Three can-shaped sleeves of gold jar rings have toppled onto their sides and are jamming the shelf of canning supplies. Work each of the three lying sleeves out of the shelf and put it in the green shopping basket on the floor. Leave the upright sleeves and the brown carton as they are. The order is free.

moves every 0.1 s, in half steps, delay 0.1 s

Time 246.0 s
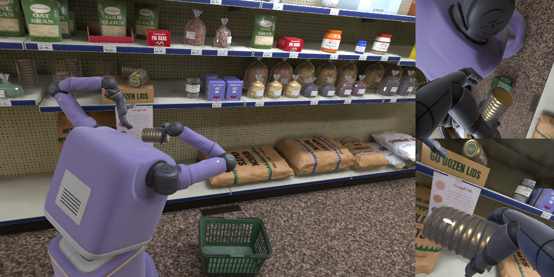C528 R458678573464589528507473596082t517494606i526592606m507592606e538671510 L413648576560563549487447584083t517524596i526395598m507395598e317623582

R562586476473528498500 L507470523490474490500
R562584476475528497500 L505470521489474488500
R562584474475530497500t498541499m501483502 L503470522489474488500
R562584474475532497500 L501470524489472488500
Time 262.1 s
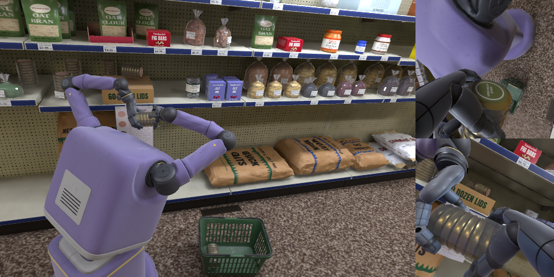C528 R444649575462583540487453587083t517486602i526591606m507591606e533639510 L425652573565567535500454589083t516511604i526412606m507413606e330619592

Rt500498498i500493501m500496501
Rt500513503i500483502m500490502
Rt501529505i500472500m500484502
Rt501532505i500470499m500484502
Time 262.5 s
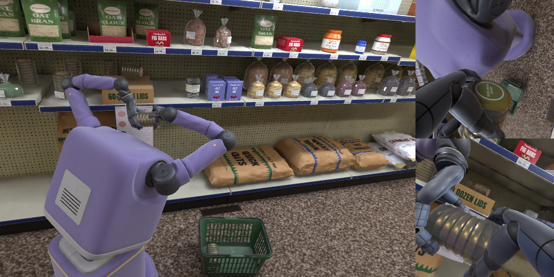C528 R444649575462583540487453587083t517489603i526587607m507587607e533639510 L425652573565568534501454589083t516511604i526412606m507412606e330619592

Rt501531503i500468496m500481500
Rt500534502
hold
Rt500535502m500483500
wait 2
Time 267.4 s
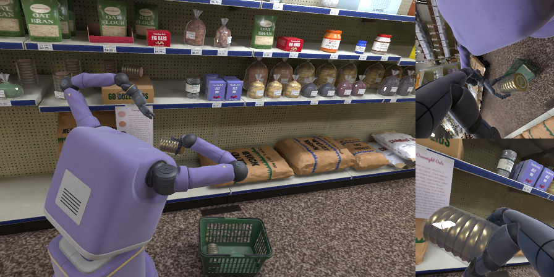C528 R479691574462588530523478595081t517489604i526586607m507586607e547666490 L434639584561564547454481587083t517524596i526394598m507394598e328619591

R548574487485522507500 L510468526480472484500
R548574487487522507500 L508466527480472484500
R544574486487522505500 L505464530480474482500
R543576482485522505500 L503466530480474482500
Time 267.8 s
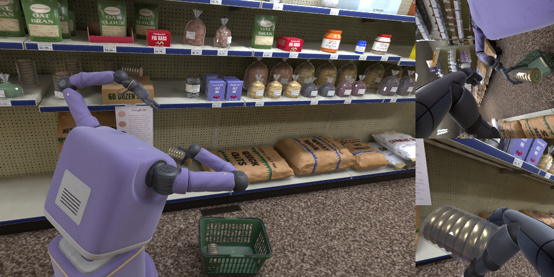C528 R491710571463589526541491591081t517489604i526586607m507586607e548676482 L437631591559564549434503575083t517524596i526394598m507394598e326619589

R543574482485524505500 L499466531480474482500
R543574480487524505500e499526478 L497466531478474482500
R543574480487524505500t498531502i500468497m500481500 L493466534478474482500
R543574480486522503500 L490466537478474482500
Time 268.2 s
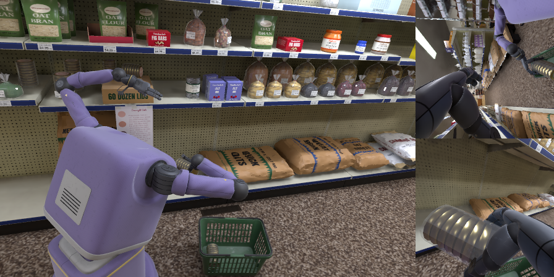C528 R500727567463590523556502583081t517489604i526586607m507586607e548683477 L436625599558565550423524558083t517524596i526394598m507394598e323620586

R542576476486524503500 L486466538480474482500e490498482
R540576475488524503500 L482468539480476482500e487498480
R538574475488524503500 L478468540478476482500
R540574475488524503500 L475468542477476480500
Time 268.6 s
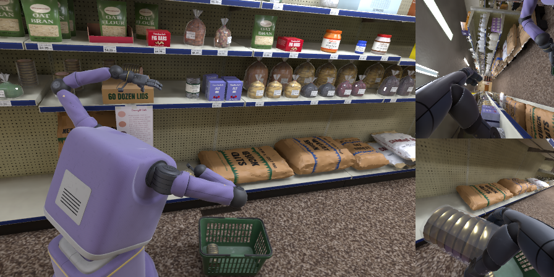C528 R509744562465592520570511571081t517489604i526586607m507586607e547689472 L432618608557565549418543538083t517524596i526394598m507394598e320620582

R541576474486524503500 L473470545477476480500
R539574473486524503500 L469470546477476480500
R539574471488524503500 L465472547477476480500
R539574471488524503500e493520495 L461474547477476480500
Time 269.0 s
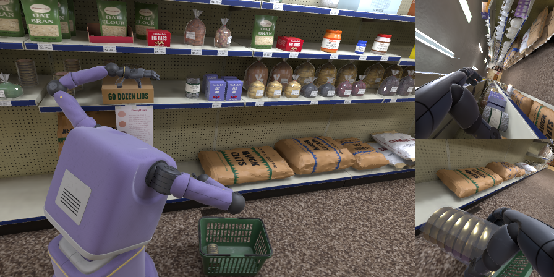C528 R518762556466593517581519555081t517489604i526586607m507586607e545695470 L426612618558565548421560514083t517524596i526394598m507394598e317621578

R539574471488524501500 L459478548476478483500
R538572469488524501500 L456478551476478483500
R535574466488524501500 L454482551475478481500
R533572466490522500500 L452484550475478481500
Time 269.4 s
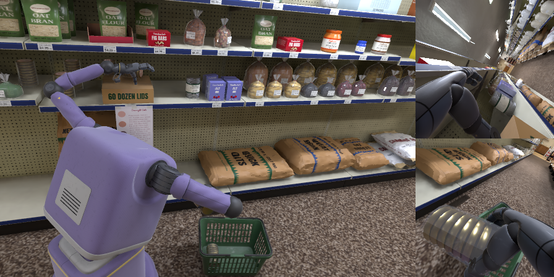C528 R526778550468594515589524538081t517489604i526586607m507586607e543700469 L417608629560566546430571489083t517524596i526394598m507394598e314623575

R533574466490522500500t498530502 L448488550474478483500
R533576464490524500500 L448490550474478483500
R527576463489524498500 L446494551474478483500
R522576460489524498500 L442496552474478483500
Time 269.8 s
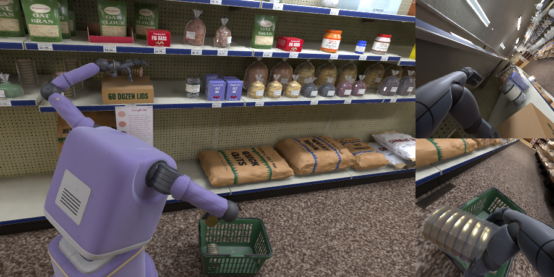C528 R533793543470595513594527522081t517489604i526586607m507586607e541705469 L407607639561566542442575467083t517524596i526394598m507394598e312624573

R520574459489522498500 L439498550472480486500
R514568462489520498500 L446500545475482487500e497506505
R505540478493512497500 L467500526486488493500e500506508
hold
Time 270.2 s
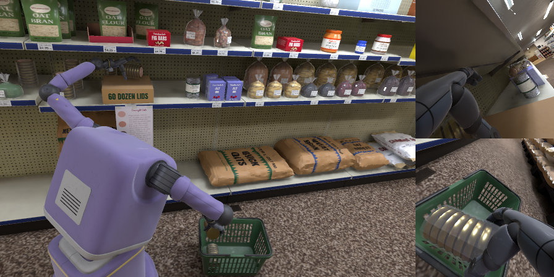C528 R536809535473596509596526505081t517489604i526586607m507586607e536712471 L396607650563568538456572446083t517524596i526394598m507394598e311625572

hold
R502496500 L501496496500500500500
hold
R499504496500502500500 L492498502498498498500
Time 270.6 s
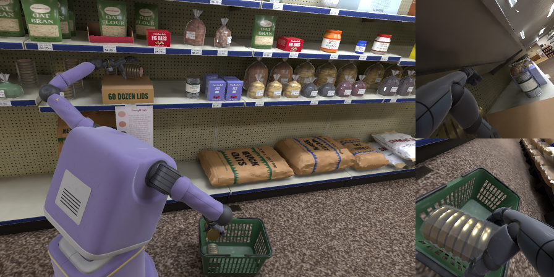C528 R537810535474596509597526505081t517489604i526586607m507586607e535713471 L395607650563568538456571445083t517524596i526394598m507394598e311625572

R500534480496510499500 L470500521487490495500
R503564467493518497500t497529502i500467496e472532523 L447502540477482489500
R504580472493516497500 L437504549472478486500
R508580488495510497500 L433502548472478486500
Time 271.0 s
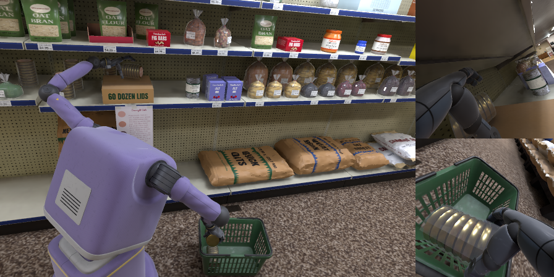C528 R537822530476597508597525495081t517489604i526586607m507586607e530719475 L386608657564569535468565431083t517524596i526394598m507394598e311625572

R508576500 L431502548473476488500e506498511
R510566510 L430500546475476489500
R510554510 L434500543477476489500
R510544506 L439498538479478490500
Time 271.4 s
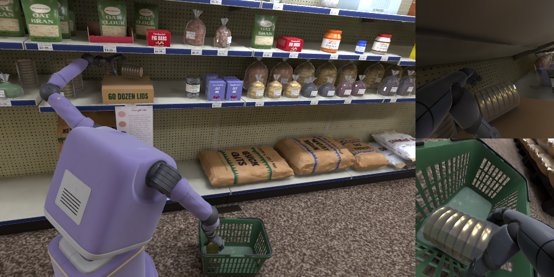C528 R539837531476597507597524493081t517489604i526586607m507586607e518728486 L371609668564569533487552416083t517524596i526394598m507394598e312624573

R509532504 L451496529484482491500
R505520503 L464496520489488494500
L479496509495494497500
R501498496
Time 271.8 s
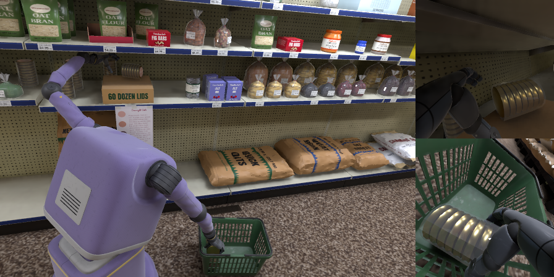C528 R540843532476597507597524493081t516489604i526586607m507586607e507732494 L363609673564569532497544410083t517524596i526394598m507394598e313623574

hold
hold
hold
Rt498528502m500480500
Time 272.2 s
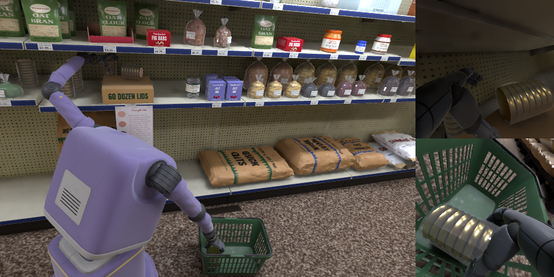C528 R540843532476597508597524493081t516489604i526586607m507586607e507732494 L363609673564569533497544410083t517524596i526394598m507394598e313623574

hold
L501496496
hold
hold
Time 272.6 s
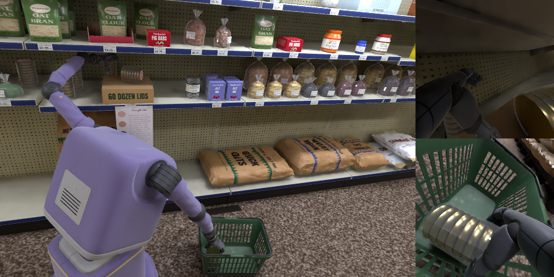C528 R541843532476597508597524493081t516489604i526586607m507586607e507732494 L363609673564569533497545410083t517524596i526394598m507394598e313623574

L505498495500498500500
L523500483506496499500
L542502466512494499500e495488466
L542500456516498497500
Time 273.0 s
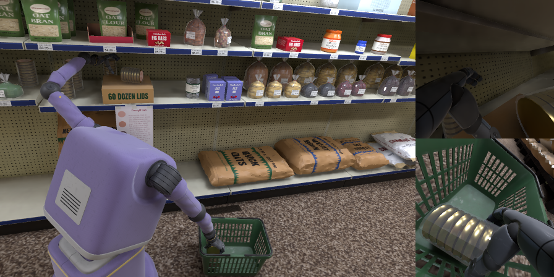C528 R541843532477597507597524493081t516489604i526586607m507586607e506732494 L368610670564568537500548412083t517524596i526394598m507394598e312622570

L529498455511504495500
L519496465492504500500
Rt499527502 L520496477477502505500
L537510492480500504500e521482522
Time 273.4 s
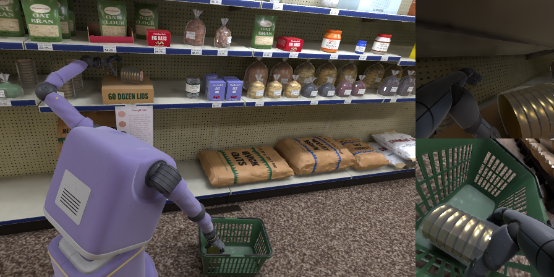C528 R541843532477597507597524493081t517489604i526586607m507586607e506732494 L373610663564569534499545411083t517524596i526394598m507394598e313620566

L554528504492500502500e520486524
L554532511e523482520
L543522507e523480513
L523510503e517486511
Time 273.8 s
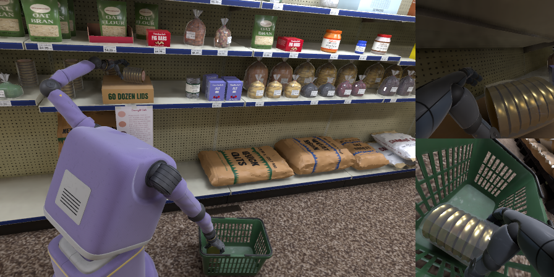C528 R541843532476597507597524493081t517489604i526586607m507586607e507732494 L383616665564570531498542409083t517525596i526394598m507394598e316616569

L508502498e508494508
Le503498505
hold
L501496496
L504500481
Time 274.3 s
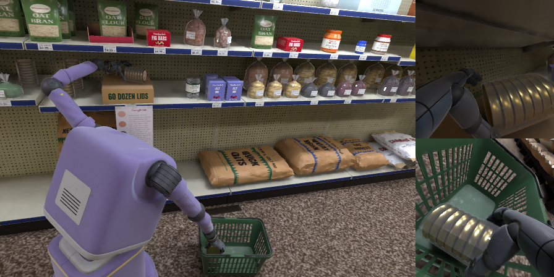C528 R541843532477597507597524493081t517489604i526586607m507586607e506732494 L385617665564570531498542409083t517525596i526394598m507394598e317616569

L509502467e493502487
L524496470e500500500
L537492484e513492512
L529494494e515490513
